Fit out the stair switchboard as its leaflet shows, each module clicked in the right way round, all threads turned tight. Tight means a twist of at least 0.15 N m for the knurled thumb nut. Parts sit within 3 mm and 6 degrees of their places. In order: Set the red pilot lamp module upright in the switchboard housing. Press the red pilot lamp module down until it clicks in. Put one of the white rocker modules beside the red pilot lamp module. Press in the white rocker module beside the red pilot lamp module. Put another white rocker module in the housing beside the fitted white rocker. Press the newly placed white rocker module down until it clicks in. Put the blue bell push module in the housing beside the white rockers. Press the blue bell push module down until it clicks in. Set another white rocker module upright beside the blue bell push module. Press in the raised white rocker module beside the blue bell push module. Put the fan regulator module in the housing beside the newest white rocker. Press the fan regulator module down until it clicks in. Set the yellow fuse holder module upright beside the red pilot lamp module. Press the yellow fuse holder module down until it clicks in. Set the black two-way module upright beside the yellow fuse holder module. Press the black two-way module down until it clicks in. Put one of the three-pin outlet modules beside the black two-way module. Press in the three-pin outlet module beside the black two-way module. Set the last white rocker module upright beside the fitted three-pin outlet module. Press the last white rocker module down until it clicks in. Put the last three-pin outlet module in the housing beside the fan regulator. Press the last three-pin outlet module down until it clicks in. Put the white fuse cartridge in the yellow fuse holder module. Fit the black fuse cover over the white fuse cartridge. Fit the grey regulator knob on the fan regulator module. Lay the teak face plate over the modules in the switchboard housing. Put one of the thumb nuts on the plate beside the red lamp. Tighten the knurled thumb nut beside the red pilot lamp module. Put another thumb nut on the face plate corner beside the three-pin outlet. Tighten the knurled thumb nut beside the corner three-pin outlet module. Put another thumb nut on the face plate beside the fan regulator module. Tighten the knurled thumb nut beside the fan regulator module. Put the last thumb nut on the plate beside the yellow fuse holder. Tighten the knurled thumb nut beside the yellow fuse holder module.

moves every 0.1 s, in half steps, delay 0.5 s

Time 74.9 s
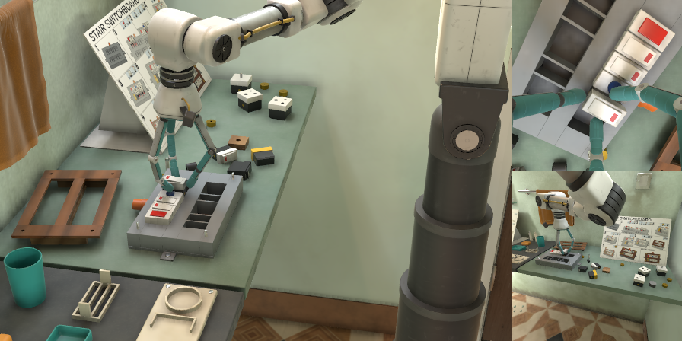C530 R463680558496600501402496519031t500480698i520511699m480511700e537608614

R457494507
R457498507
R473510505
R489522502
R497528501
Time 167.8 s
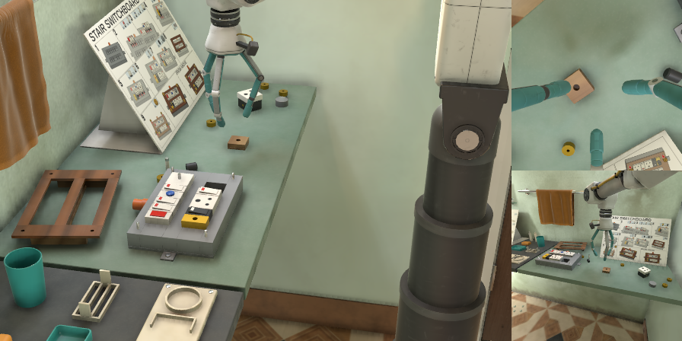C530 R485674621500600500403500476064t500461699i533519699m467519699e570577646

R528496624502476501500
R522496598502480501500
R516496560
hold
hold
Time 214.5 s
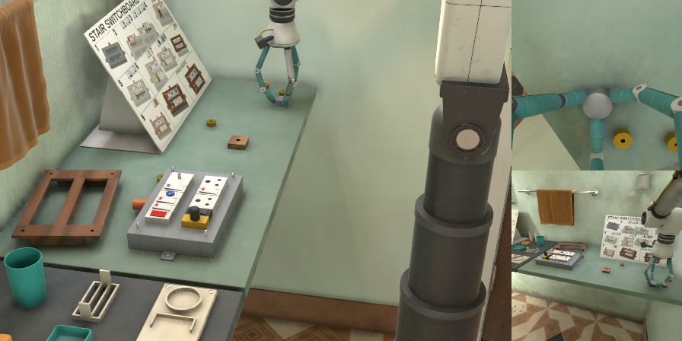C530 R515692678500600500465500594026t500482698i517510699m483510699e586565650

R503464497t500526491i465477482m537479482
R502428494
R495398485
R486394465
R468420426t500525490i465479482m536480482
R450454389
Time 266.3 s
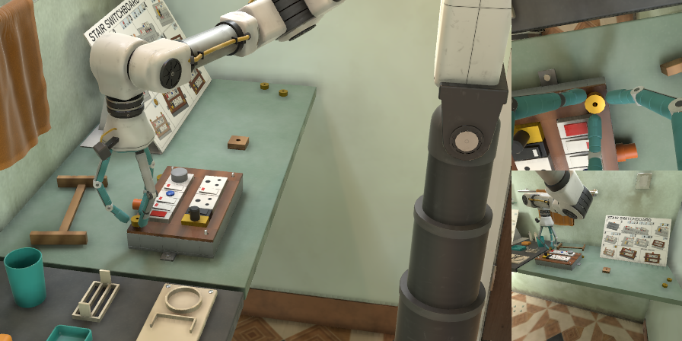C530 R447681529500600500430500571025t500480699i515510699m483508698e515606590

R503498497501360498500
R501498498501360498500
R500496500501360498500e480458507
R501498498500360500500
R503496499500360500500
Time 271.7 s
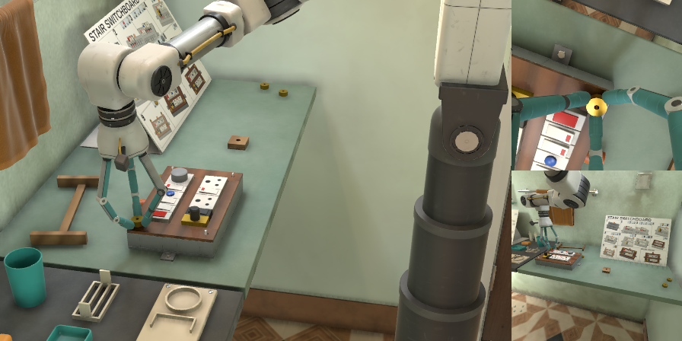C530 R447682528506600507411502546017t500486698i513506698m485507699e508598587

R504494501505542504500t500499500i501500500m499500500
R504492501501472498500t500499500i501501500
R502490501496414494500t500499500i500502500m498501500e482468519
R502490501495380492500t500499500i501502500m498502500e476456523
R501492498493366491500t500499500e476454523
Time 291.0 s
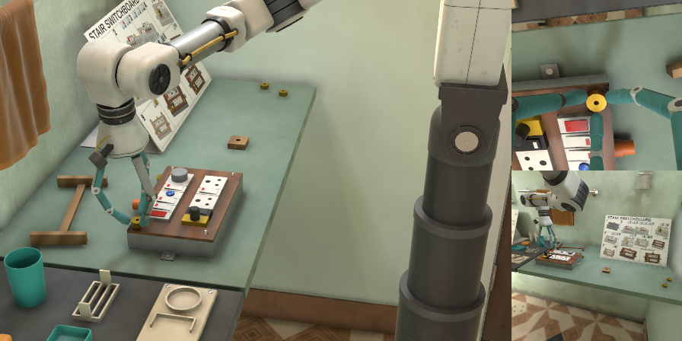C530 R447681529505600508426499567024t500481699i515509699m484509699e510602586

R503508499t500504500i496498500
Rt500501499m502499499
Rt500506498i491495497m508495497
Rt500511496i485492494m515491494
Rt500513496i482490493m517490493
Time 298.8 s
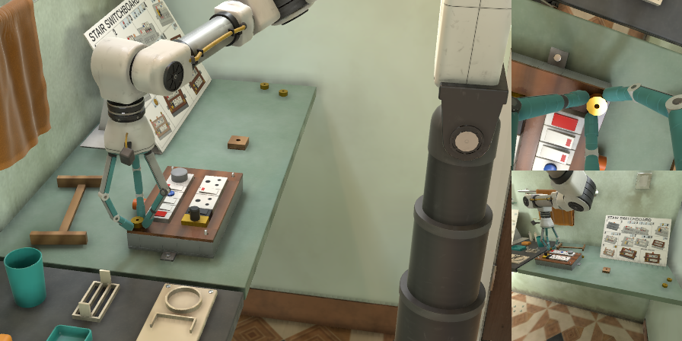C530 R447683529500600500408500540020t500484699i516506699m484502698e512601593

R503498497502396501500t500500501i501501500m501501501e483466511
R501496498502392501500t500498501i502502500m501504501
R503498499500422500500t500498501i502503500
R501500498t500500501i497500500m504503500
Rt500502501m505501500
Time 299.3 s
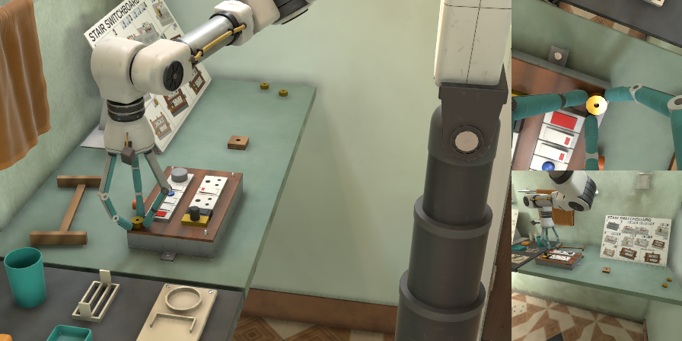C530 R447683529500600500406500534025t500482697i517507699m480504698e512600593

Rt500503500i496499500
Rt500504500i496499500m504499500
Rt500503499i496498499m504498499
Rt500509496i488493495m512493495
Rt500516494i480488491m520488491
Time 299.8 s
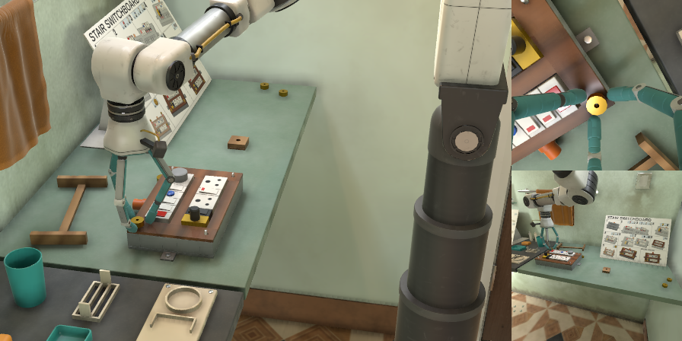C530 R447683529500600500403500474027t500480699i518509699m481508699e509595595

Rt500516494i479488491m521488491
hold
R503496499500506500500i481488492
R503496499500514500500
R503496499500520500500t500515495
R501496498502520501500
R501496498502522501500
R501496496500522500500
R503496497500522500500
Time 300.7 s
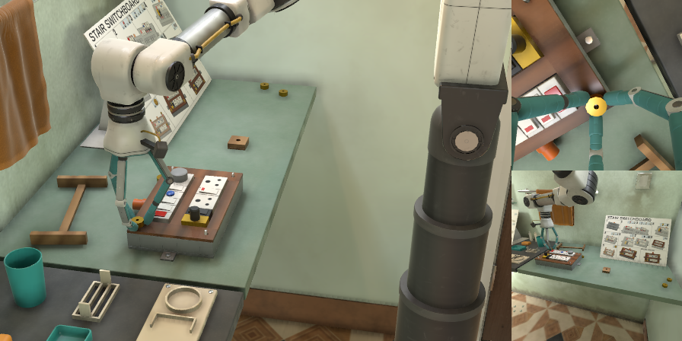C530 R447683529500600500404500473017t500485698i512508698m486507698e509595595

R503496497500522500500
R501496496500522500500i478491491m518486492
R501496496500520500500
R501496496500520500500
R501496498500522500500i477493491m517484491
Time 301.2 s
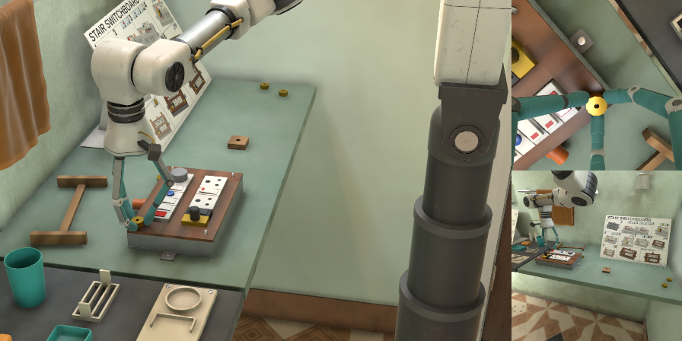C530 R447683529500600500401500488017t500485698i514506698m488508698e510596594

R501496498500522500500
R501496496500522500500i476494491m516483491
R501496496502522501500i476495491m515482492
R501496496502522501500e500500500
Ri476496491m514480491
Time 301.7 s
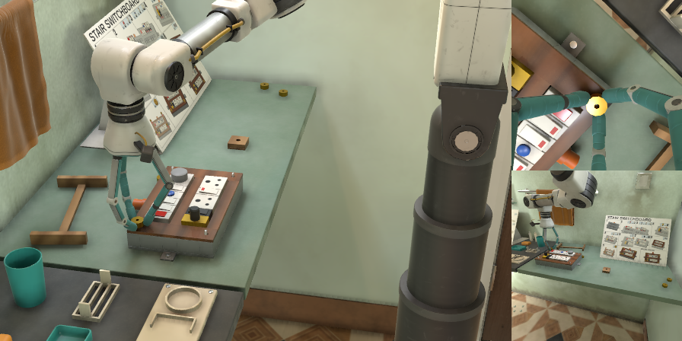C530 R447683529500600500400500504017t500485698i514505698m489510698e511598594

R502496501500508500500
Ri478498492m515479491
hold
Ri477500492m515477490
hold
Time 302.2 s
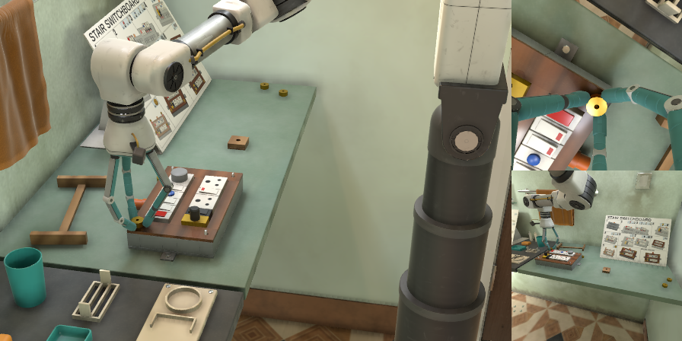C530 R447683529500600500402500520017t500485698i513504698m489511699e511599593

Rt500507498i489499497m508489496
Rt500501500i500499500m501500500
R504496501t500499500i501500500m500501500
Rt500499500i501500500m498500500
Rt500498500i501501500m497500500
hold
Ri499501499
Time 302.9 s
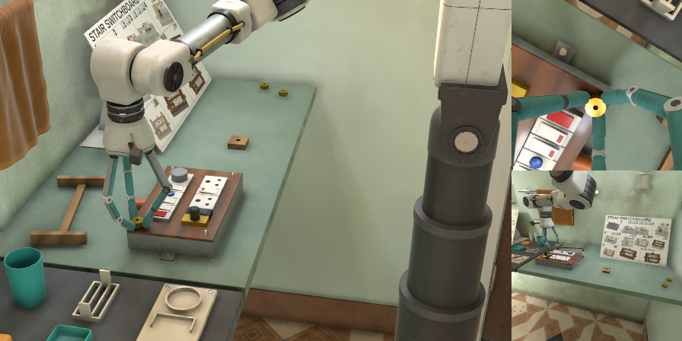C530 R447683528500600500403500523017t500485698i512505698m487510699e511599593

Rt500501500
R501498498500484500500
R501498496500458500500
R501498498500432500500
R501498498500418500500
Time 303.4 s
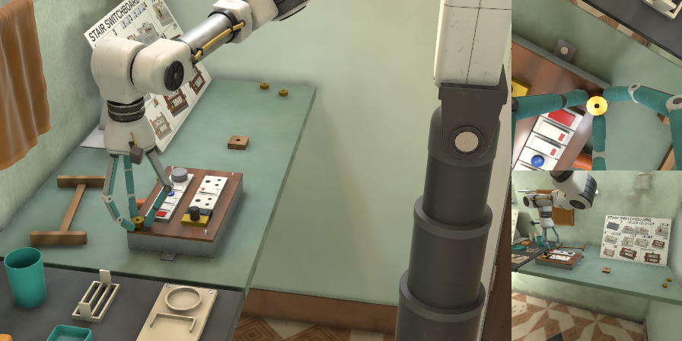C530 R447683529500600500403500523023t500482698i516505699m485512699e511599594

R501498498499430502500
R503498499500456500500i499499499
Rt500498501i501503501m502496500
Ri502503501
R501498496
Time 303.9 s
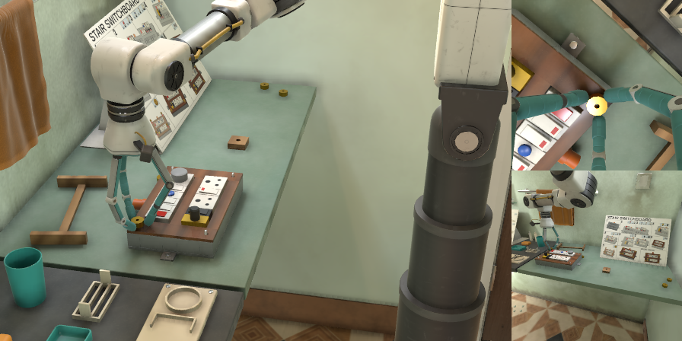C530 R447683529501600500400500497023t500483698i516507698m485512699e511597594

Rt500503499i497499499m503497499
Rt500510497i488493496m511493496
Rt500516495i480489493m519488492
Rt500513496i484491494m518490493
Rt500509497i488493496m515492494
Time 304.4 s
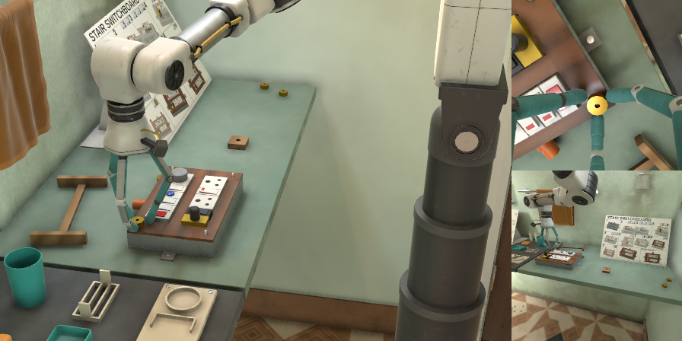C530 R447683529501600500404500471024t500481699i517509699m486509699e510595595

R501498498501504503500i489493496
R501498498502510501500
R503498499500518500500m515493494e500498500
R501498498500520500500
R501498498500522500500
R501498496500522500500
R501498496500522500500i487494496m512491495
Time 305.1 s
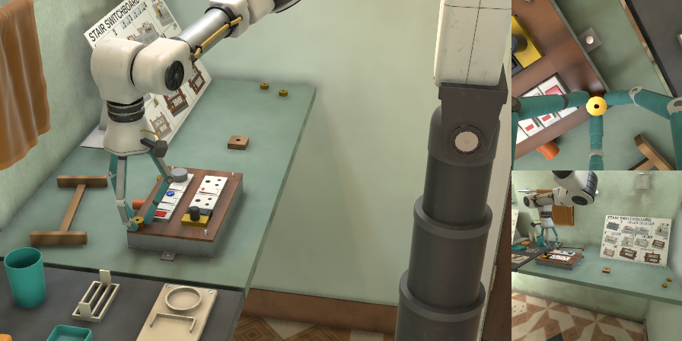C530 R447683529500600500404500472018t500485698i513508698m486507699e510595594

R501498496500522500500
R503498497500522500500
R503498497500522500500i486497495m512490495
R501498496500522500500t500511497i484496495m514488494
R501498498502522501500t500512496i481495493m515485493
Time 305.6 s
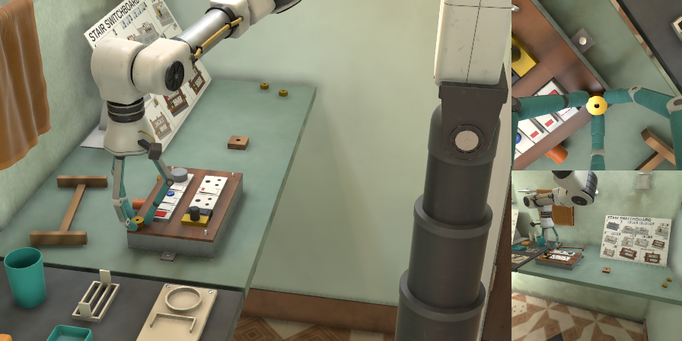C530 R447683529500600500401500486018t500485698i514507698m488509698e510596594

R501498498502522501500t500514495i479494492m517483491
R501498498500522500500
R501498496500518500500i478496492m516483492
Rm515482492
hold
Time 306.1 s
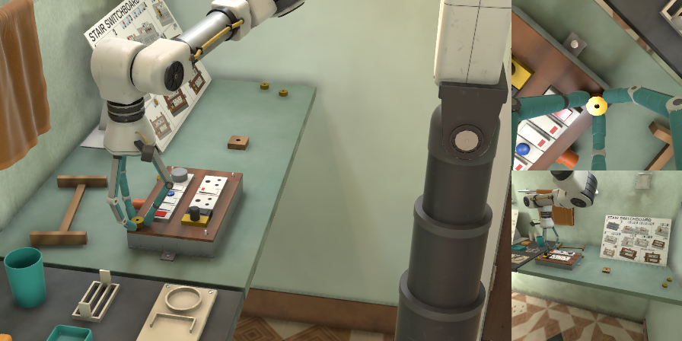C530 R447683529500600500400500502017t500485698i514506698m488510698e511597594

Ri477498492m514480491
hold
hold
Ri477499492m514479491
hold
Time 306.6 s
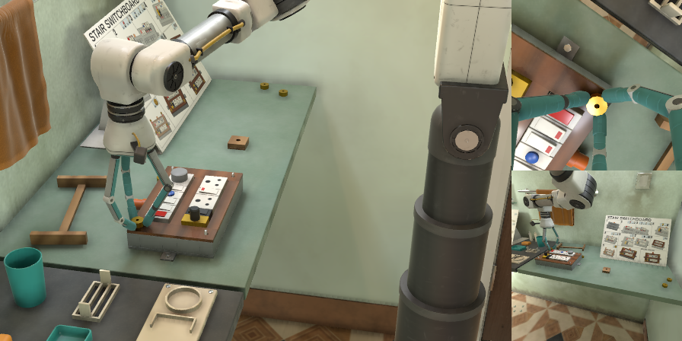C530 R447683529500600500401500516017t500485698i514505698m489510698e511599593

hold
Ri479498493m514478491
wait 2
Rt500507498i489499497m508490496
R501496498t500501500i499500500m501501500
Rt500499500i501500500m500501500
Rt500498500i501501500m499501500
Rt500498500i501502500m498500500
Rt500498500i501502500m498501500
hold
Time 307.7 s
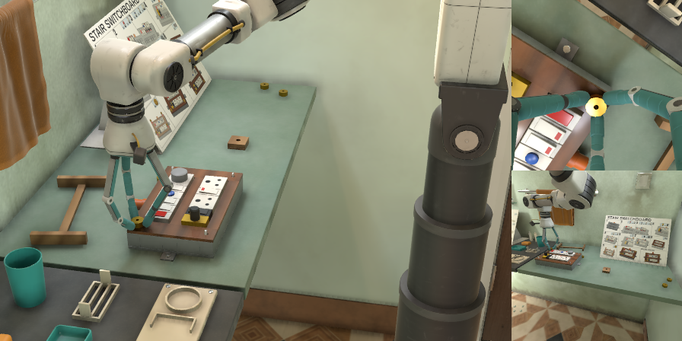C530 R447683528500600500401500516017t500485698i512507697m486509698e511599593

Rt500499500i502501500m498501500
R503492499t500498500i503502500m498500500
R503484499t500497501i503502501m497500501
R503466503
R505448508500498500500i502501501
R517446534499492502500e509472549
R536464580500484500500e534472584
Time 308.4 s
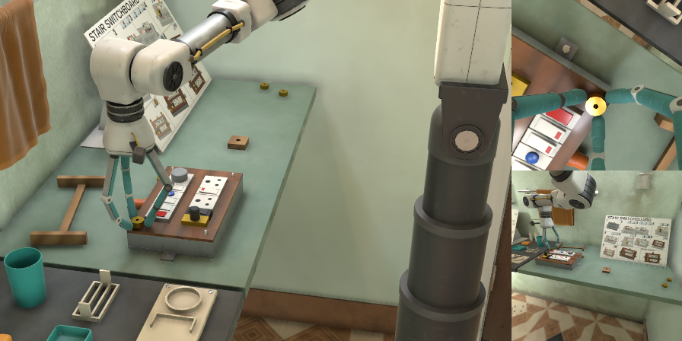C530 R447683529500600500401500516025t500481698i516509698m484512699e511598593

R551484618500478500500e559474608
R562496641501476498500e577476617
R564500646500474500500e587472615
R564500646500472500500
R565500645501472498500
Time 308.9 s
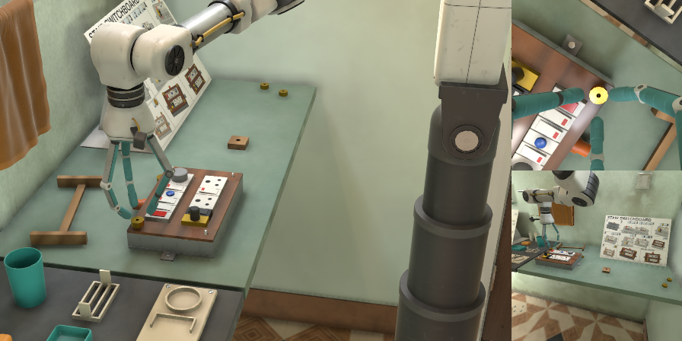C530 R448676531500600500401500515032t500478699i519511699m481512700e511596597

R563498644501472498500
R562498646501472498500
R562498646501472498500
R564500646501474498500e602448569
R565498645500474500500e599446559
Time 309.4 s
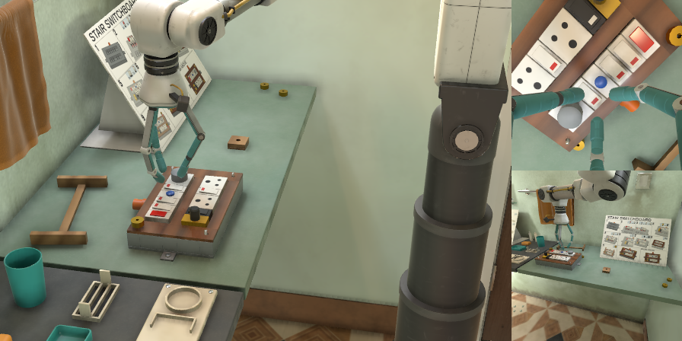C530 R460674560499600500400499497032t500478699i519511699m481512700e528590621

R564498646502474501500e598446551
R564498646502472501500
R564498646500472500500
R562498646500472500500
R562498646501472498500
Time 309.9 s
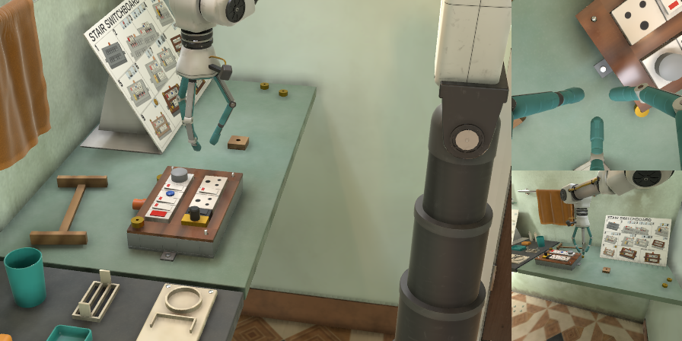C530 R473675592500600500403500476032t500478699i519511699m481512700e550581639

R564498646503472499500
R564498646503472499500
R564498646502474501500
R564498646500474500500
R564498646500472500500
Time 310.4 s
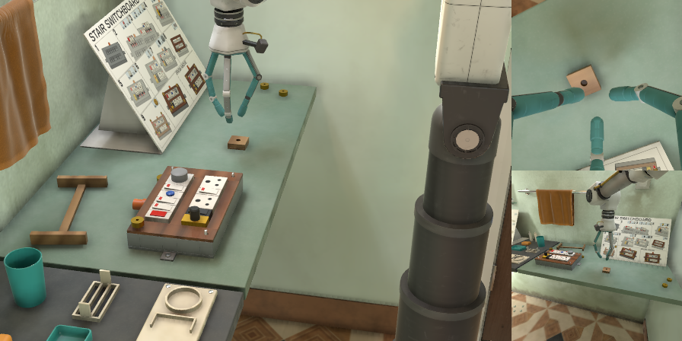C530 R486675621500600499409499459032t500478699i519511699m481512700e570570648

R562498646500472500500
R562498646502472501500
R558496634502474501500
R551496612502478501500
R537496576503484499500
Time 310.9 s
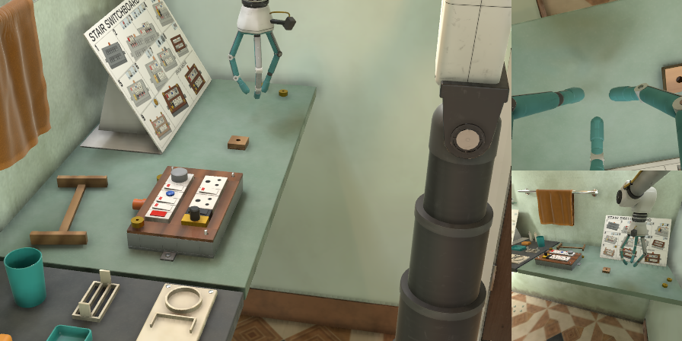C530 R499675653500600500419500441032t500478699i519511699m481512700e584562650

R521496540
hold
hold
hold
hold
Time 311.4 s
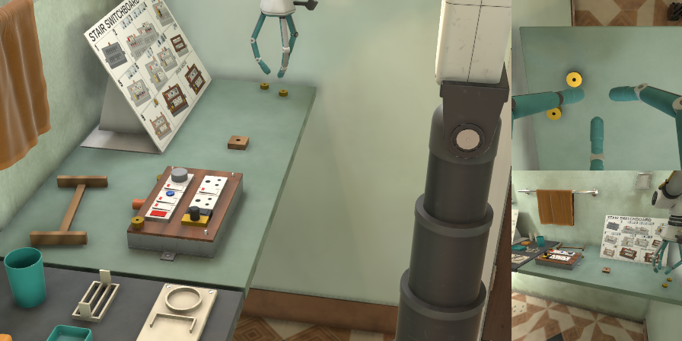C530 R513675687500600499434499425032t500478699i519511699m481512700e588560650

hold
R501514496
R504530495
R505540493e475516499
R506540496
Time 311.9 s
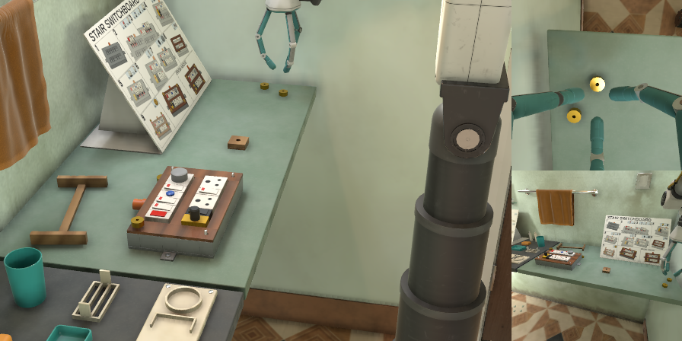C530 R516675692500600500437500423032t500478699i519511699m481512700e588560650

R503540497
R502546494
R502550494
R501548496
R503532497
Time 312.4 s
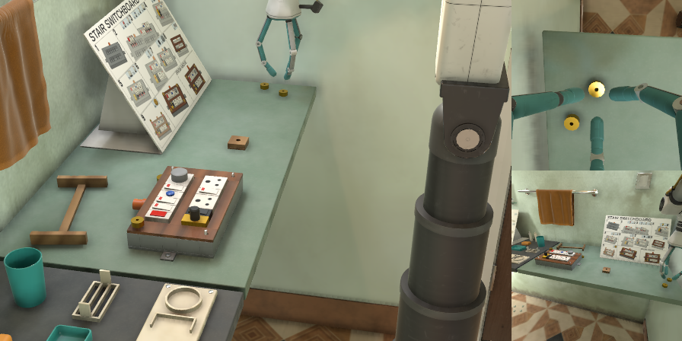C530 R516681692501600500437500423032t500478699i519511699m481512700e586562650

R503514497
hold
Rt500503500i498499500m503498500
Rt500505500i496498500m505497500
Rt500505500m505497500
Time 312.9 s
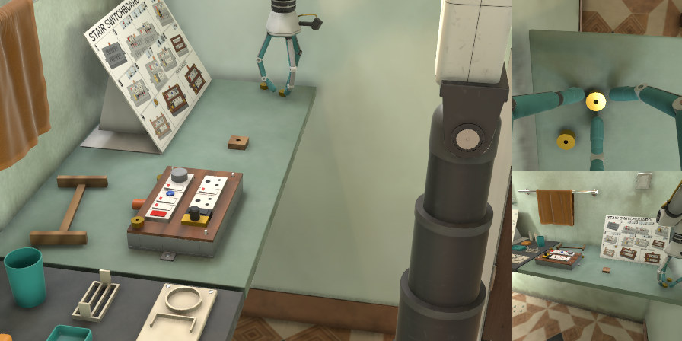C530 R516691692500600500437500423032t500478699i519511699m481512700e582566650

Rt500504500i497498500m503498500
Rt500502500m503498499
Rt500506498i493496498m509494497
Rt500508497i491495497m511493496
Rt500508497i490495496
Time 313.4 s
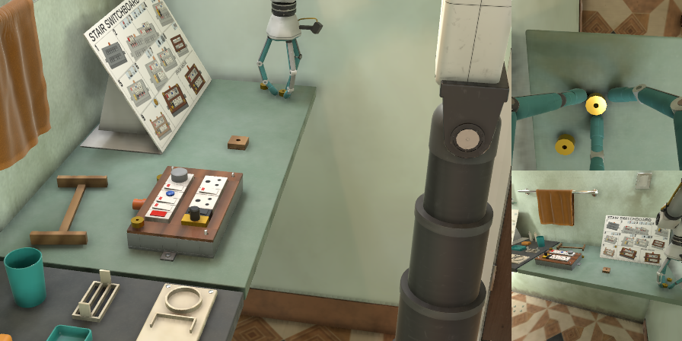C530 R516692692500600500437500423024t500482699i517510699m484509700e581567649

Rt500509497i488493495m512492495
Rt500510497i486492495m514491494
hold
hold
hold
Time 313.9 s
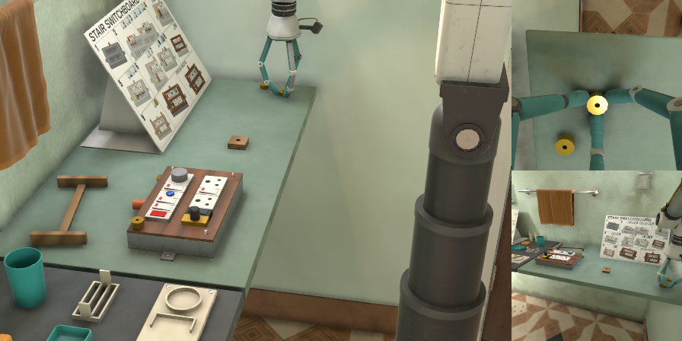C530 R516692692500600500437500423018t500485699i514508699m487508699e581567649

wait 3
R501464496
R501432496
R501400492499496502500
R498394478499488502500
R489416440500462500500
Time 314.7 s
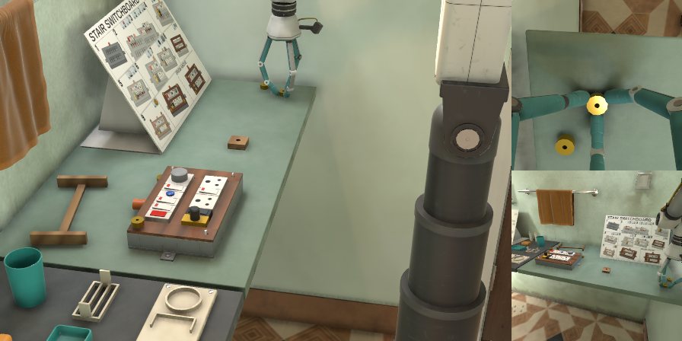C530 R516692692500600500437500423018t500485699i514508699m488508699e581567649

R478444402500434500500
R472472372499412497500
R469486357498402499500
R467494352500398500500
R467498350500396500500
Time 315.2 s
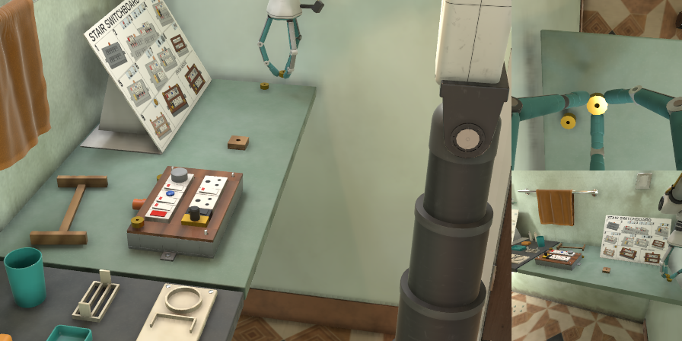C530 R516679691500600500438500421017t500485699i514508699m488508699e587560650

R467498350500396500500
R467498350498396499500
R467496350498396499500i486494495m513490495e462524498
R467496352498398499500e454524497
R467496352500398500500e444526496
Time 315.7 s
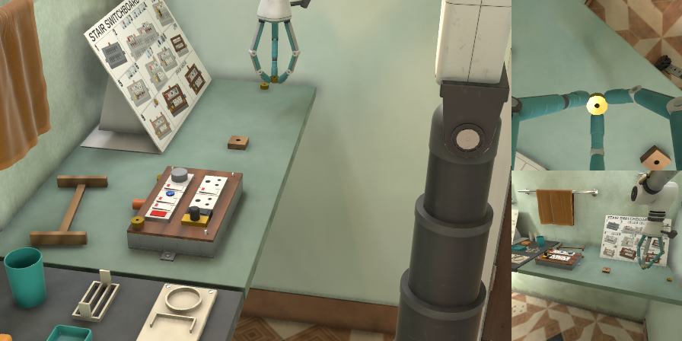C530 R509672662500600500503500400017t500485699i514508699m488508699e591557650

R467498350499398502500
R467498350499396502500
R467496350498396499500
R467496350498398499500
R467498352500398500500i487492495m515491494
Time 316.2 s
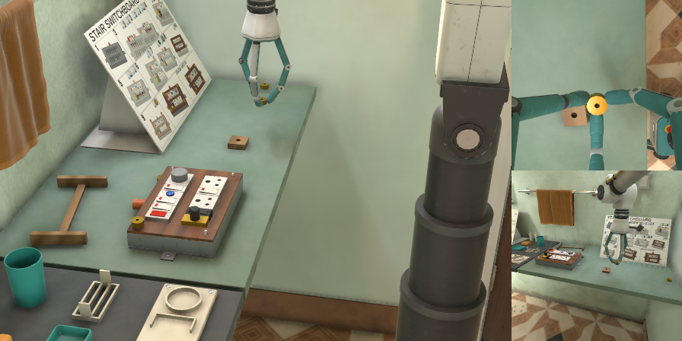C530 R502672634500600500567500426018t500485699i513508698m487507699e585562650

R467498352499398502500
R468498359499402502500
R474508383500418500500m514491494
R482518412500440500500
R491518450500466500500
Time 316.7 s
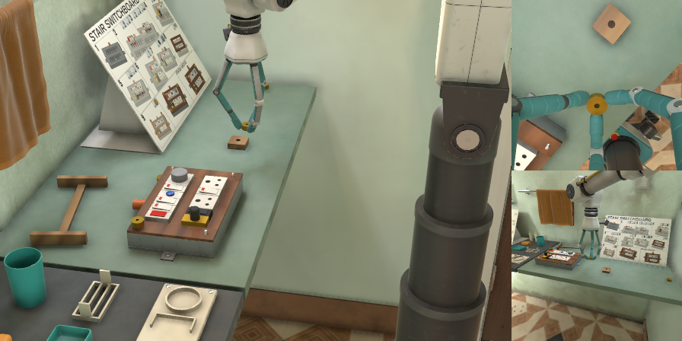C530 R494672599500600500600500502018t500485699i513508698m487507699e568571647

hold
R502500494499496502500
R503498497
hold
hold
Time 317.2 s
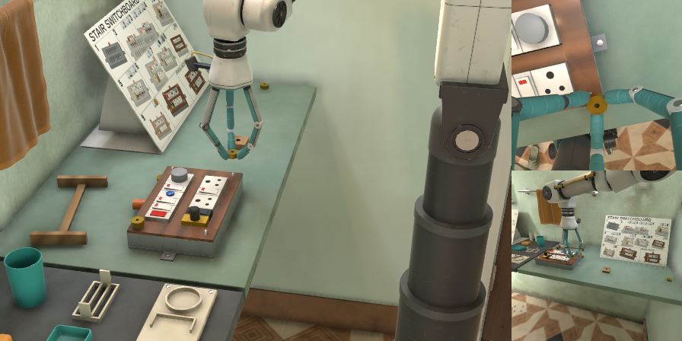C530 R488674574500600500580500560017t500485699i514508698m487508699e549580639

hold
hold
R502498501
hold
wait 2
R503514497
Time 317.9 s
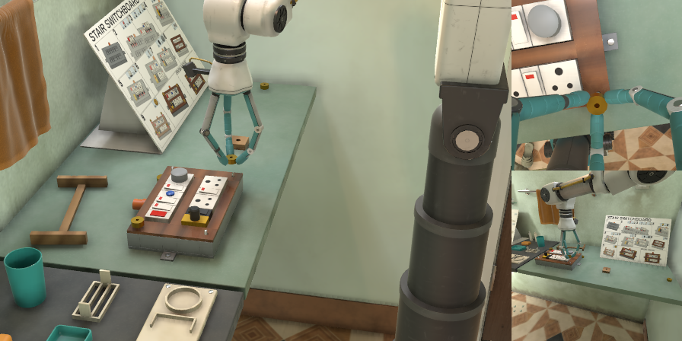C530 R487675572500600499578501563017t500485699i514508698m487508699e547581638

R506526496
R506530496
R503522497
R501516496
R501514496
R501510496
